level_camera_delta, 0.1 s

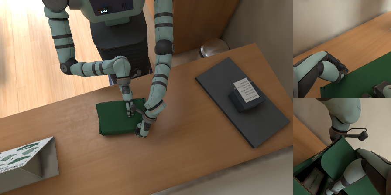R -104 868 270, 5 89 -45, 13 -45 -88, 81, tips 13 -9 104, 18 88 104, 3 90 105. L -78 913 162, -51 85 10, -11 -18 98, 0, tips 13 -42 100, 18 -44 106, 5 -38 104. Base. Camera 983, -3 94 34, 100 3 0

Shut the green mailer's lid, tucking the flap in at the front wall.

R499499500506500501490t500504501i500499501m500499500 L501503499500500500500t499502499i501504499m499499500 B500500500
